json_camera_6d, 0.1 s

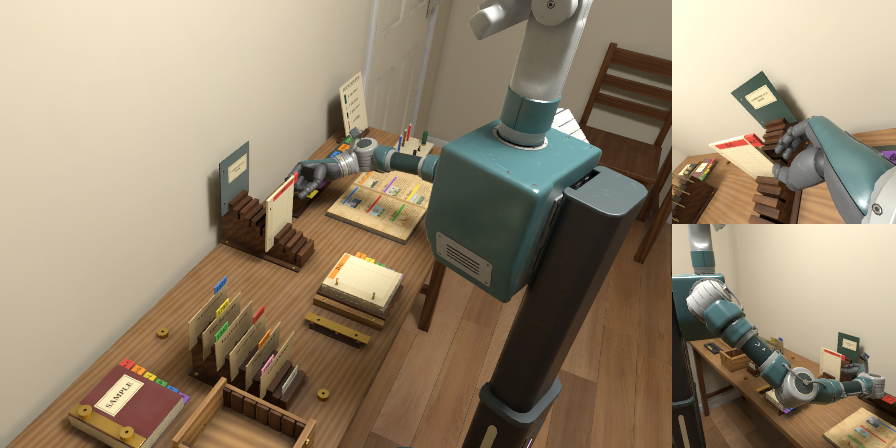R -98 -79 1459, -43 75 -50, -90 -32 29, 13, tips 15 33 124, 24 61 125, 6 61 125, -10 40 66, -21 39 60. Base. Camera 955, 9 -79 -60
{"arm": {"position": [-0.098, -0.079, 1.459], "rotation": [-0.053, -0.577, -0.815, -0.903, -0.321, 0.286], "gripper": 0.013, "thumb": [0.015, 0.033, 0.124], "index": [0.024, 0.061, 0.125], "middle": [0.006, 0.061, 0.125], "ring": [-0.010, 0.040, 0.066], "little": [-0.021, 0.039, 0.060]}, "base": [0.000, 0.000, 0.000]}

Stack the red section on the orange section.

{"arm": {"position": [-0.106, -0.071, 1.446], "rotation": [-0.064, -0.574, -0.816, -0.904, -0.314, 0.291], "gripper": 0.013, "thumb": [0.015, 0.033, 0.124], "index": [0.024, 0.062, 0.125], "middle": [0.006, 0.061, 0.125], "ring": [-0.010, 0.040, 0.066], "little": [-0.021, 0.039, 0.060]}, "base": [0.000, 0.000, 0.000]}
